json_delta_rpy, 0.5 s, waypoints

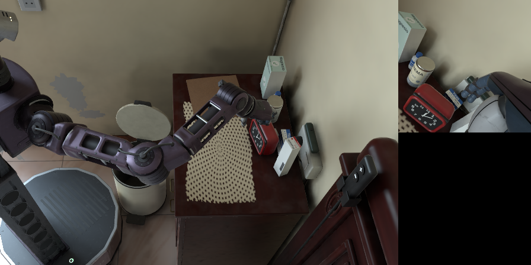R 514 -531 1002, 8 2 -100, 87 -48 6, 63, tips 13 2 104, 19 77 105, 5 78 105, -8 34 56, -18 33 50. Camera -150 -827 1954, 45 34 -83, 67 -74 6

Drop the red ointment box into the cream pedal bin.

{"arm": {"position": {"x": -1.7, "y": -115.2, "z": 14.6}, "rotation": {"roll": -20.1, "pitch": -4.5, "yaw": -4.3}, "grip": 0.73, "thumb": {"thumb_x": 0.0, "thumb_y": 1.4, "thumb_z": 0.0}, "index": {"index_x": 0.0, "index_y": -2.2, "index_z": 0.0}, "middle": {"middle_x": 0.0, "middle_y": -2.3, "middle_z": 0.0}, "ring": {"ring_x": 0.0, "ring_y": -0.1, "ring_z": 0.0}, "little": {"little_x": 0.1, "little_y": 0.0, "little_z": 0.0}}}
